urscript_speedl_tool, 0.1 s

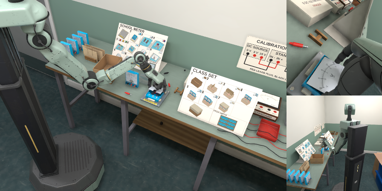R 119 1091 1239, 0 100 1, 91 0 -40, 57, tips 20 6 149, 20 109 150, 8 54 76, -13 52 67. Base. Camera 1947, 2 68 73, 100 -2 0

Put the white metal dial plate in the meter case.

speedl(in_tool([0.017, 0.000, -0.003, 0.00, 0.00, 0.00]), a=5)
rq_move(163)
set_thumb([0.000, 0.000, 0.000])
set_index([0.000, 0.000, 0.000])
set_middle([0.000, 0.000, 0.000])
set_ring([0.000, 0.000, 0.000])
set_base([0.000, 0.000, 0.00])
